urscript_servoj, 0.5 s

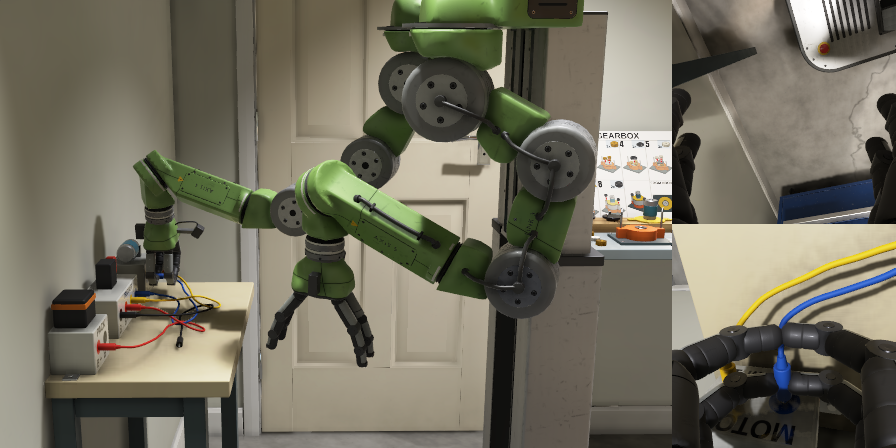R joints 16 27 16 64 120 130 26, 581 -398 31, 0 -23 -97, 4 97 -23, 0, tips 18 -7 131, 18 5 132, -18 9 129, -18 -11 129. L joints -21 -62 63 116 124 148 121, 257 113 76, 4 -9 -100, -93 35 -7, 126, tips 18 74 147, 18 -74 147, -18 -74 147, -18 74 147. Torso joints 661. Base. Camera 281 1348 550, -4 -97 -22, -100 4 1
servoj([0.2759, 0.4723, 0.2823, 1.1185, 2.0911, 2.2654, 0.4577]) # right
rq_move(255) # right
set_thumb([0.018, -0.007, 0.131]) # right
set_index([0.018, 0.005, 0.132]) # right
set_middle([-0.018, 0.009, 0.129]) # right
set_ring([-0.018, -0.011, 0.129]) # right
servoj([-0.3585, -1.0895, 1.0962, 2.0300, 2.1654, 2.5852, 2.1177]) # left
rq_move(0) # left
set_thumb([0.018, 0.074, 0.147]) # left
set_index([0.018, -0.074, 0.147]) # left
set_middle([-0.018, -0.074, 0.147]) # left
set_ring([-0.018, 0.074, 0.147]) # left
set_torso([0.661])
set_base([0.000, 0.000, 0.0000])

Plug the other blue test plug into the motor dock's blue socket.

servoj([0.2624, 0.6074, 0.2004, 0.9968, 2.1558, 2.1641, 0.5486]) # right
set_thumb([0.019, 0.017, 0.111]) # right
set_index([0.018, -0.028, 0.097]) # right
set_middle([-0.018, -0.022, 0.103]) # right
set_ring([-0.018, 0.020, 0.102]) # right
servoj([-0.3540, -1.0836, 1.1051, 2.0136, 2.1630, 2.5897, 2.1102]) # left
set_base([0.000, 0.000, -0.0017])
